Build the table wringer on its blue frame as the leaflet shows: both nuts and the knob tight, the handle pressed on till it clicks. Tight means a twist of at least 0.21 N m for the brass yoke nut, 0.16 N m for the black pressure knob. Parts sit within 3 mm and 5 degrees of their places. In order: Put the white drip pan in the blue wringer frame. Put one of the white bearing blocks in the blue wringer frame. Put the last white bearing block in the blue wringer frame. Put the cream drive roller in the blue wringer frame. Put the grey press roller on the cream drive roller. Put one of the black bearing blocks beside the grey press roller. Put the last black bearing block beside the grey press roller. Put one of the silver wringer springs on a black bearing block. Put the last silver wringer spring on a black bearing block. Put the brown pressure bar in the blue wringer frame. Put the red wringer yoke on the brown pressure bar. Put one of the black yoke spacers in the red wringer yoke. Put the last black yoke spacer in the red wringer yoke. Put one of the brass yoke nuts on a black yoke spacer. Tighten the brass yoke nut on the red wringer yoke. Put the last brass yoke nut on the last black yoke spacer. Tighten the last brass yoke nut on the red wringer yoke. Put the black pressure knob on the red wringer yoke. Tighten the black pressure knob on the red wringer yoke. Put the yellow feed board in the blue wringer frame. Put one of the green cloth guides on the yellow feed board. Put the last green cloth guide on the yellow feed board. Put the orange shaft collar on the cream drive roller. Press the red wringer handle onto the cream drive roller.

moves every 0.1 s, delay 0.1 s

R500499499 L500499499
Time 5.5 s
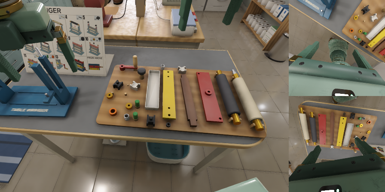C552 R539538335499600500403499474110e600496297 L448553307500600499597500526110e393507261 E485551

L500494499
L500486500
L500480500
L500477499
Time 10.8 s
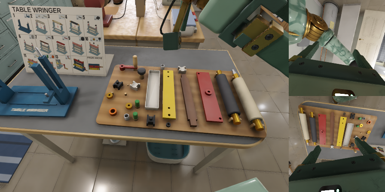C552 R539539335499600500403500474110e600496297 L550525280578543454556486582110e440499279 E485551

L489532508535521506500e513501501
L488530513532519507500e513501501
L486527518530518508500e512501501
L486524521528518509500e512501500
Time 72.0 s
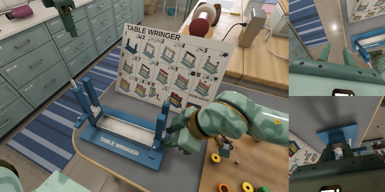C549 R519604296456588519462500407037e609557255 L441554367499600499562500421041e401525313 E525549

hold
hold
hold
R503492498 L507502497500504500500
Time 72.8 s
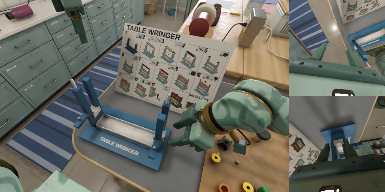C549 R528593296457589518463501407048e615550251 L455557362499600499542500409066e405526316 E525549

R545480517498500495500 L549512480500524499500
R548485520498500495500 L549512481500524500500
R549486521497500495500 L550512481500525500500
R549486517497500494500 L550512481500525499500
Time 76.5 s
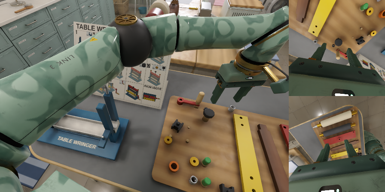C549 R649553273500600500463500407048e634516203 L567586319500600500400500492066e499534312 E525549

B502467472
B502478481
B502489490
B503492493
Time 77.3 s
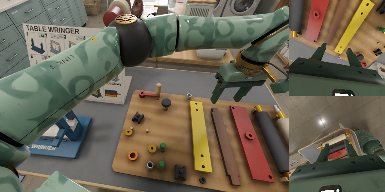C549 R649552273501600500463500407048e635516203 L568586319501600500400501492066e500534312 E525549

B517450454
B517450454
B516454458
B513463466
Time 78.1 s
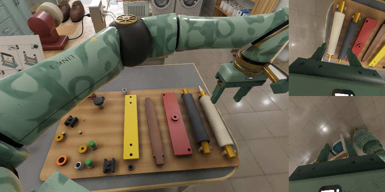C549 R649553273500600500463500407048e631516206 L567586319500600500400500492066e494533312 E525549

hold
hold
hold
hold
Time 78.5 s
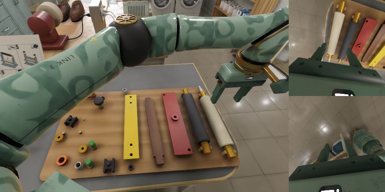C549 R649553273500600500463500407048e631516205 L567586319500600500400500492066e495534312 E525549

hold
hold
L503508499
L506516499500501500500
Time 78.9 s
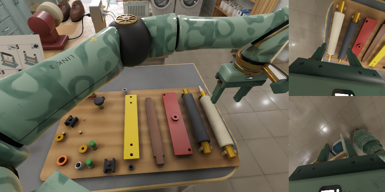C549 R649553273500600500463500407048e631516205 L568587319500600500400500492066e495534312 E525549

L507518500
L506515500
L504507499
hold
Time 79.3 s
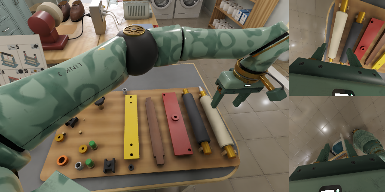C549 R649553273500600500463500407048e631516205 L570594319500600500400500493066e498538309 E525549

hold
L499500500
hold
hold
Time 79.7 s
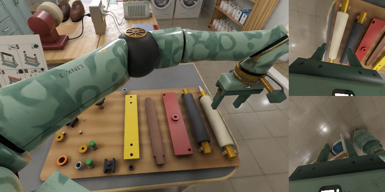C549 R649553273500600500463500407048e631516205 L571594319500600500400500493066e498538309 E525549

hold
L500512500
L500527501
L500536501500501501500
L500539501
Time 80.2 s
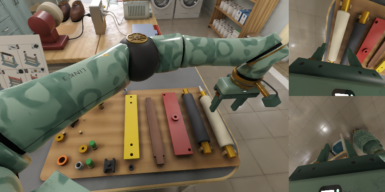C549 R649553273500600500463500407048e631516205 L571602319500600500400500493066e499544308 E525549

L500534500
L499526500
L499518500
L500513499
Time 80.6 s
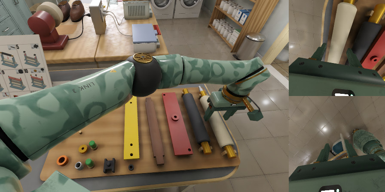C549 R649553273500600500463500407048e631516205 L571616319499600500400499493066e501551306 E525549

L500506499
hold
hold
L500499500500500500460
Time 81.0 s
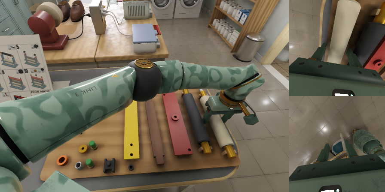C549 R649553273500600500463500407048e631516205 L571619319499600500400499493066e501552305 E525549

L500500500500500500460
L500500499500500500460
L500500499500500500490
L500500499500500500490
L500500499500500500490
hold
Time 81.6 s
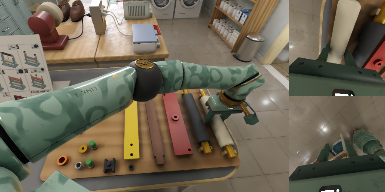C549 R649553273500600500463500407048e632516205 L571619319499600500400499493044e501552305 E525549

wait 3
L500484500
L498469500500502500500
L489462505500510500500
L479462509500518500500
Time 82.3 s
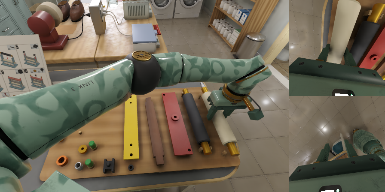C549 R649553273500600500463500407048e631516205 L569609320499600500400499501044e498546309 E525549

L468465515500523500500
L460468519500525500500
L456470521499526500500
L455470521499527501500
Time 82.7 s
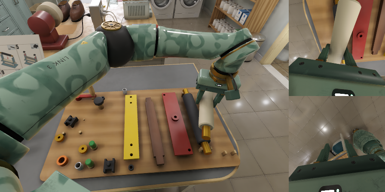C549 R649553273500600500463500407048e631516205 L553596328500600500408500538044e481536321 E525549

L455471520500527501500e457482516
L455471520500527500500e457482513
L455471521499527500500
L455470521500527500500
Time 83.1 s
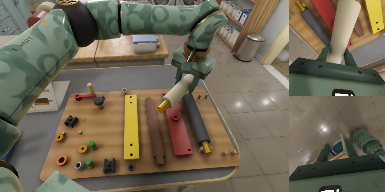C549 R649553273500600500463500407048e631516205 L533584337500600500432500574044e461528327 E525549

L455471521500526500500
L456471520500526501500
L455471521500527501500
L455470521500527500500
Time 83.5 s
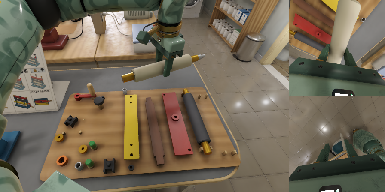C549 R649553273500600500463500407048e631516205 L513573346499600500469500595044e444519326 E525549

L455470520500526500500
L455471520500526500500
L456471520500527500500
L457471520500526500500
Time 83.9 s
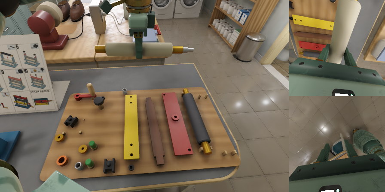C549 R649553273500600500463500407048e632516205 L494561355500600500511500599044e429512322 E525549

L461474518500522500500
L468478514500518500500
L482486508500511501500
L494493502
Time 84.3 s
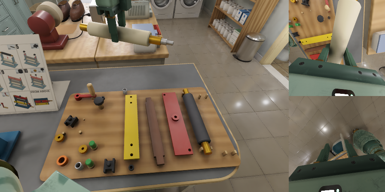C549 R649552273500600500463500407048e632516205 L481554361500600500537500593044e423508319 E525549

hold
hold
hold
hold
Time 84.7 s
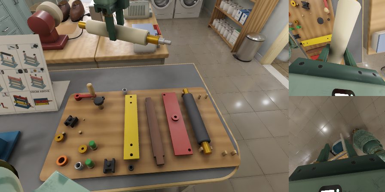C549 R649553273500600500463500407048e632516205 L481554361499600500538500593044e423508319 E525549

B497502505
B490508518
B480515535
B471521548
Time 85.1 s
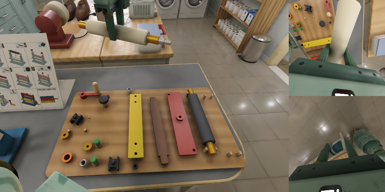C549 R649553273500600500463500407048e630516205 L481554361499600500538501593044e422508318 E525549

B466524556
B466524557
B471521550
L502497499 B479515536
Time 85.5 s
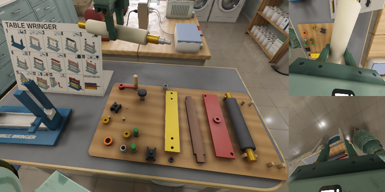C549 R649552273501600500463500407048e632516205 L481554361500600500537500593044e423508319 E525549

B489508519
B494507512
B490512521
B483520536
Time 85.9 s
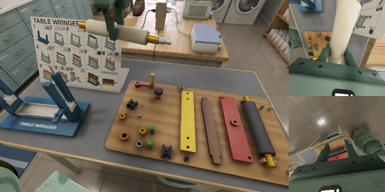C549 R649554273499600500463500407048e630516205 L480553361498600500538501593044e421508319 E525549

B478528549
B474531556
B474530555
B478527547
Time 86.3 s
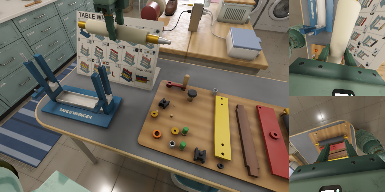C549 R649552273500600500463500407048e632516205 L481554361500600500537500593044e423508319 E525549

B484520535
B492510519
hold
hold
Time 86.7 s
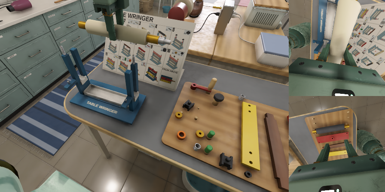C549 R649552273501600500463500407048e632516205 L481554361500600500538500593044e423508319 E525549

hold
hold
L498497499500500499500
hold
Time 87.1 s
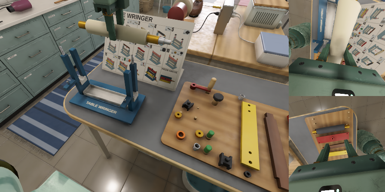C549 R649552273500600500463500407048e632516205 L481553361500600500538500593044e423508319 E525549

hold
hold
L499497499
hold
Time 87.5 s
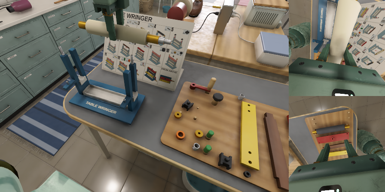C549 R649552273500600500463500407048e632516205 L481553361500600500538500593044e423508319 E525549

L497500498
L493504496
L493504496
L496500498
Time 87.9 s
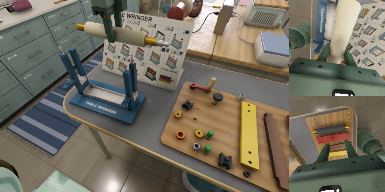C549 R649552273500600500463500407048e632516205 L479556360500600500538500593044e420509318 E525549

hold
hold
hold
hold
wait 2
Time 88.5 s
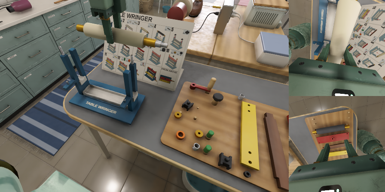C549 R649553273500600500463500407048e632516205 L478556360500600500538500593044e420510318 E525549

hold
hold
L500497498
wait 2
L499497499
L493498495
L485499490
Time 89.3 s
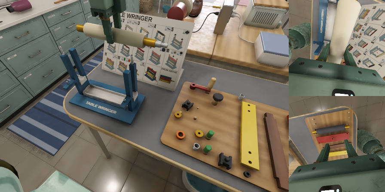C549 R649553273500600500463500407048e631516205 L477556359500600500538500593044e418510318 E525549

L478500486500499499500
L475500483
L475501484
L477502485
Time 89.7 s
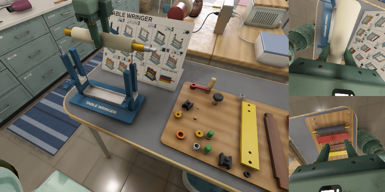C549 R649552273500600500463500407048e632516205 L467557353501600500537499593044e407512313 E525549

L483506489
L491509493
L496509497
L499506499
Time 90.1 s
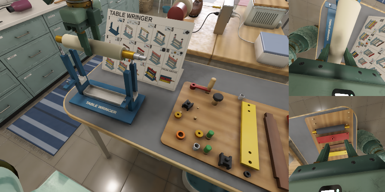C549 R649553273500600500463500407048e632516205 L462562350501600500537500593044e402516311 E525549

L500509499
L500515498
L500516499
L500513499
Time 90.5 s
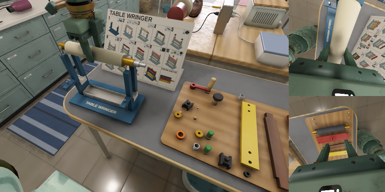C549 R649553273500600500463500407048e632516205 L462569350500600500537500593044e401519311 E525549

L500511499
L500512499
L500516498
L499521499
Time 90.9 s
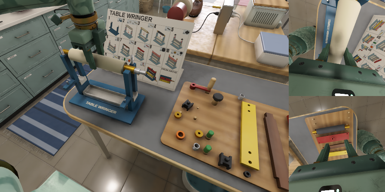C549 R649553273500600500463500407048e631516205 L462576350500600500537500593044e401522312 E525549

L499528499
L500534499
L500534498
L500529499
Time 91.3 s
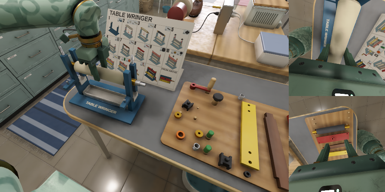C549 R649553273500600500463500407048e632516205 L462591350500600500537500593044e400528313 E525549

L500522499
L500516499
L500511499
L500507499500500500500
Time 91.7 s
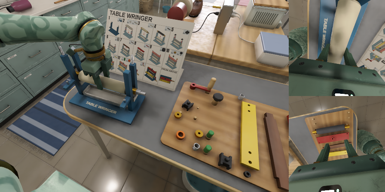C549 R649553273500600500463500407048e632516205 L462600350501600500537500593044e401531314 E525549

L499505499
L499503499
L500501499
hold
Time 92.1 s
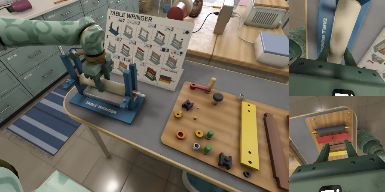C549 R649553273500600500463500407048e632516205 L462602351501600500537500593044e401532314 E525549

hold
L500498500500500500500
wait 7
R500499499500500500512 L500499499500500500510
hold
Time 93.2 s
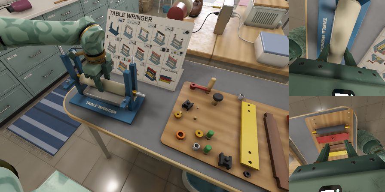C549 R649552273500600500463500407048e632516205 L462602351501600500537500593052e401532314 E525549

hold
hold
R500500500
R500506501500494500500 L499491499
R501513502500486500500 L499479499
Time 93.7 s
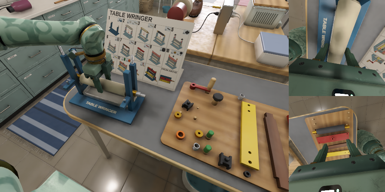C549 R649554273500600500467500406060e632516205 L462600351501600500537500593054e401531314 E525549

R503520503500479500500 L497467501500500501500
R503525504500474500500 L493459504
R503529505500471501500 L487458509
R504531506500468501500 L480460513
